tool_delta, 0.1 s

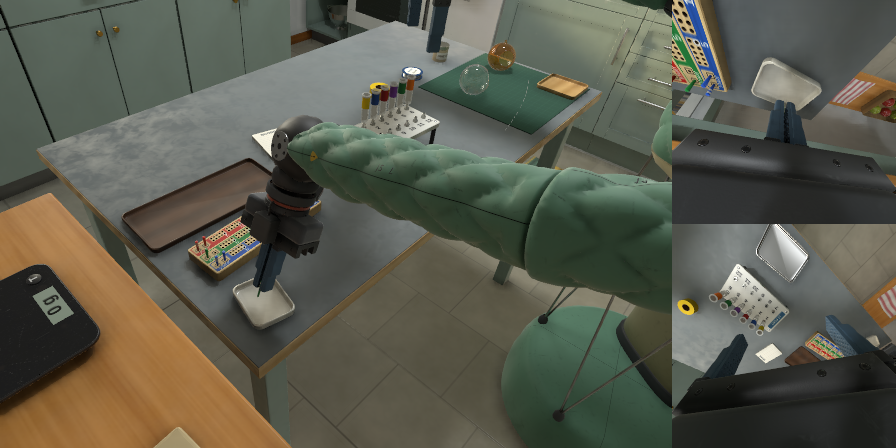R 161 288 827, 0 100 0, 15 0 -99, 110. L -84 537 472, -27 91 -33, 76 0 -65, 3. Camera 1386, 3 66 75, 100 -4 0

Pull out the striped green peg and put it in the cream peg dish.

R500500500500500500500 L502500503500500500497
